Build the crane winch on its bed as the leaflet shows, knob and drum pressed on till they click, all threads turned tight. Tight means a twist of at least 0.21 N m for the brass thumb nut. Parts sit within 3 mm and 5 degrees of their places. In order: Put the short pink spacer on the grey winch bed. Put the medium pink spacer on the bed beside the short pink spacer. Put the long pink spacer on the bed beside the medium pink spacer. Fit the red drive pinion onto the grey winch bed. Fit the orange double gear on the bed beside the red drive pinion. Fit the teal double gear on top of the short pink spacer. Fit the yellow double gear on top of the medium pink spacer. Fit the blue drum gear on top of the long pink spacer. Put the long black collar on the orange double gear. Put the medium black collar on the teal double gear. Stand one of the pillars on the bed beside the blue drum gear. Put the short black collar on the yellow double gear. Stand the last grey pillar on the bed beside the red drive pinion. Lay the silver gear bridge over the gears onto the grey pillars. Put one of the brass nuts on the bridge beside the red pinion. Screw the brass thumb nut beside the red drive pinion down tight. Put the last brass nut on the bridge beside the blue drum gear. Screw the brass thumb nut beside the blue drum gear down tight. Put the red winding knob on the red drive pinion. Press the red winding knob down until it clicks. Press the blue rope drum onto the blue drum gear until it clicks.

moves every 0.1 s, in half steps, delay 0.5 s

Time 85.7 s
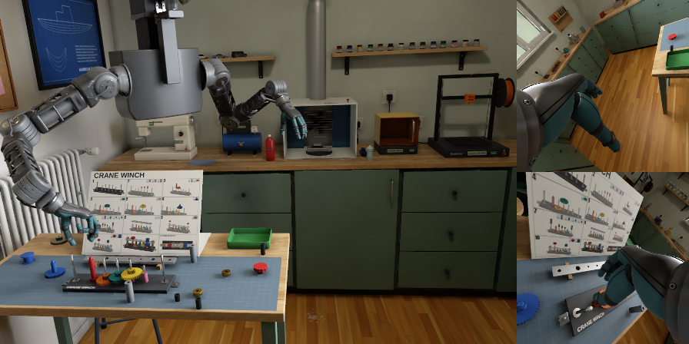C516 R354628542501600500581499558036t515522625i524572626m506572625r490540566e295550597 L533584694501600499437501578096t515512623i521394624m504394625r487393622e464574773

R458534513500512503500
R477526507500510503500
R491516502
hold
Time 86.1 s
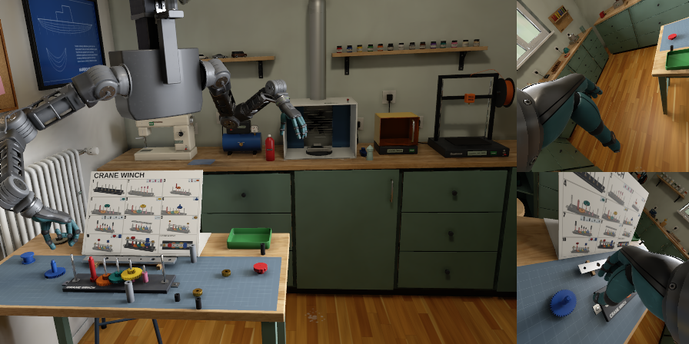C516 R338636547501600500587499550036t515522625i524572626m506572625r490540566e290552608 L533584694501600500437501578096t515512623i521394624m504394625r487393622e464574773

R500500500
hold
hold
R499514499
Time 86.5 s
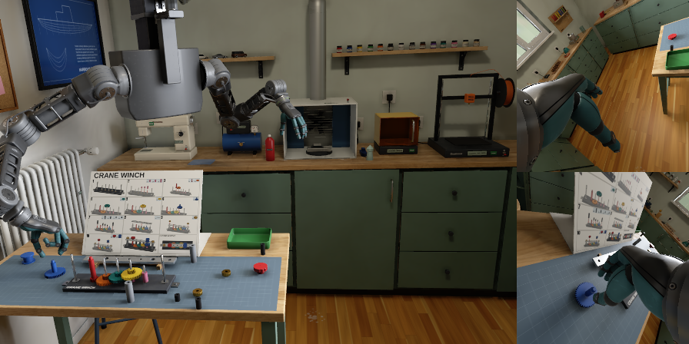C516 R330643550500600500591500542036t515522625i524572626m506572625r490540566e289554612 L533584694501600500437501578096t515512623i521394624m504394625r487393622e464574773

R499530499
R501544499
R500550500
R500540500
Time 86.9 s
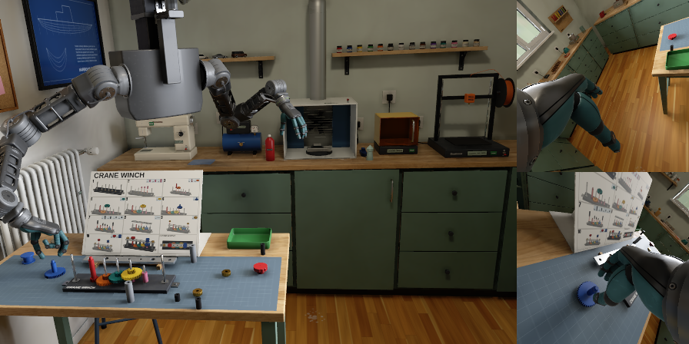C516 R330643550500600500591500542036t515522625i524572626m506572625r490540566e289554612 L533584694501600500437501578096t515512623i521394624m504394625r487393622e464574773

R500526500
R500512500
R500504500
hold
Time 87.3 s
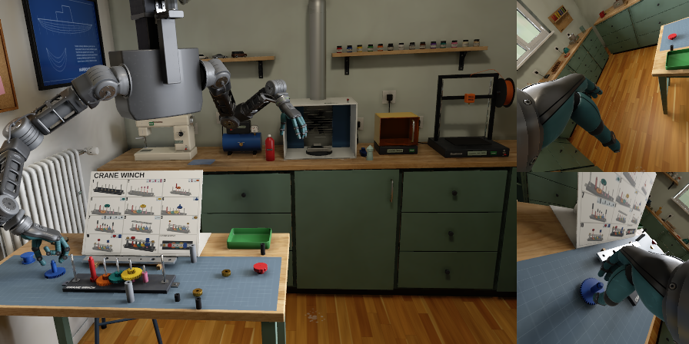C516 R330653550500600500591500542036t515522625i524572626m506572625r490540566e293559610 L533584694501600500437501578096t515512623i521394624m504394625r487393622e464574773

hold
Rt500506500i500494500m501495500
Rt500513500i500487500m501488500
Rt500513500i500487500m500488500
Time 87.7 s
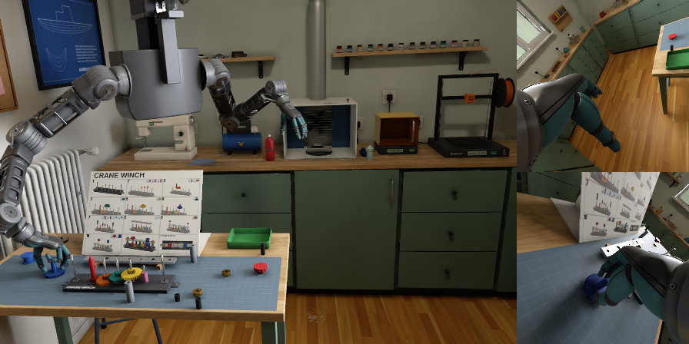C516 R330655550500600500591500542036t515522625i524572626m506572625r490540566e294561610 L533584694501600500437501578096t515512623i521394624m504394625r487393622e464574773

Rt500503499i500497499m500499499
Rt501508497i499495498m499496498r500500499
Rt500503499i500497499m500498499r500500501
Rt501508498i499494499m500494499r500500499
Rt501512496i499493498m500494498r500500497
Rt501513496i499493498
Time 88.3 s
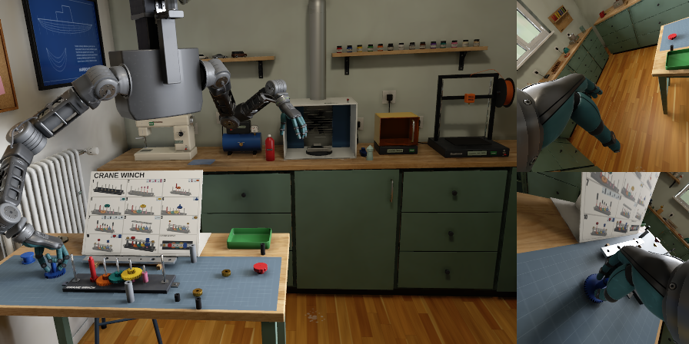C516 R330655550500600500591500542012t515533625i524560626m506561625r490540566e294561610 L533584694501600500437501578096t515512623i521394624m504394625r487393622e464574773

R500492500r500500497e493488498
R500480500t501509498i499495499m500496499r500500497
R506466497500498500500i499495498
R514454495500496500500t501509497r500501497
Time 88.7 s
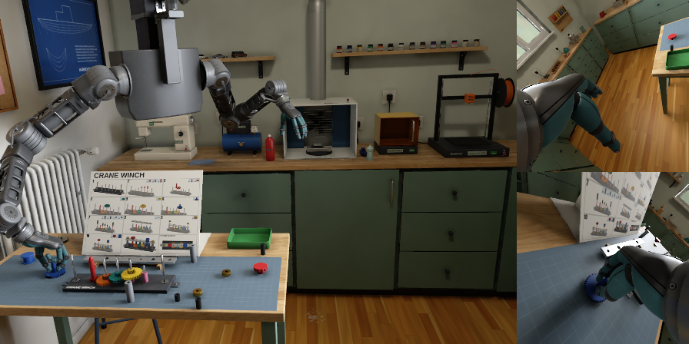C516 R330655550500600500591500542007t515537623i523557625m506559624r490540564e294561610 L533584694501600500437501578096t515512623i521394624m504394625r487393622e464574773

R535444491500492500500t501509497r500501497
R555436483500490500500
R569430478500490500500t501508497r500501498
R578428476501490499500e506476462
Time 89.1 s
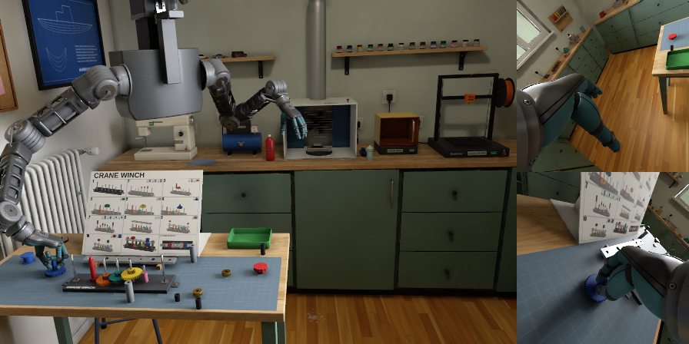C516 R330652550500600500591500542006t515537624i524557625m506559625r490540561e292558610 L533584694501600500437501578096t515512623i521394624m504394625r487393622e464574773

R581432476501490499500e512476454
R585440475500490500500t502509497r500501499
R589462474500490500500
R595484471501492499500
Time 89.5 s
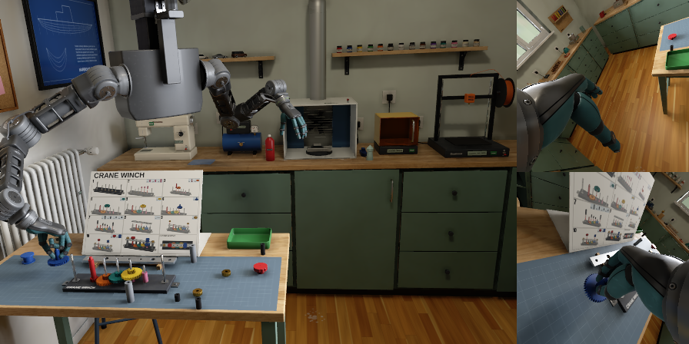C516 R338640547500600500588500547006t515537624i524557625m506559625r490541558e291553606 L533584694501600500437501578096t515512623i521394624m504394625r487393622e464574773

R599500470501492499500t501510497m499495498
R602508470499492499500t501512496i498494498m499495497
R607510469499490499500t502513495i498493498m500494497
R607510469499490499500t502514495i498492497m500494497
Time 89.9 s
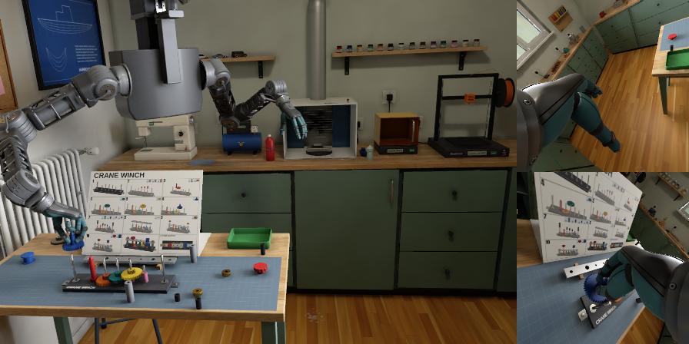C516 R356626542499600500584500554006t515537624i524557625m506559625r490543556e296550596 L533584694501600500437501578096t515512623i521394624m504394625r487393622e464574773

R608508468499490499500i499492497
R604508469500490500500t501513495
R592510471500490500500t501512496i499493498m500495498
R578512476497490500500t501513495i498492497m500494497
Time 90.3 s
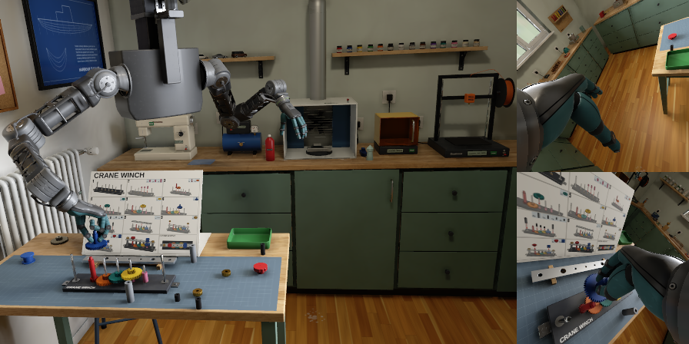C516 R378627536500600500581500559006t516537623i523558625m506558624r490543556e311560586 L533584694501600500437501578096t515512623i521394624m504394625r487393622e464574773

R552518486497492500500
R524522494500494500500
R506516497500496500500t501512496i499493498m500495498
Rt501509497i499495498m500497498
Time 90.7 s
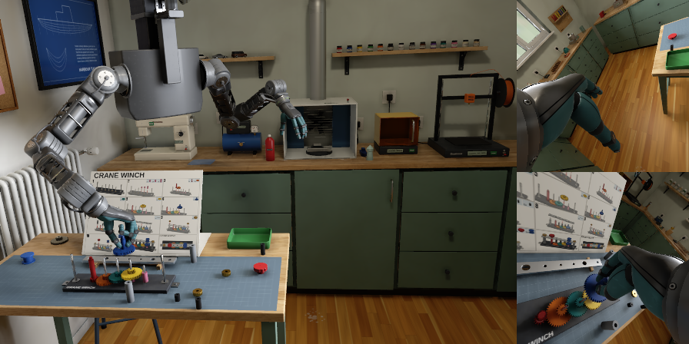C516 R400629529500600501576499566005t516538623i524557625m506558624r490543556e333567578 L533584694501600500437501578096t515512623i521394624m504394625r487393622e464574773

R500500500
hold
Rt500508497m500496499
R497502497503500500500
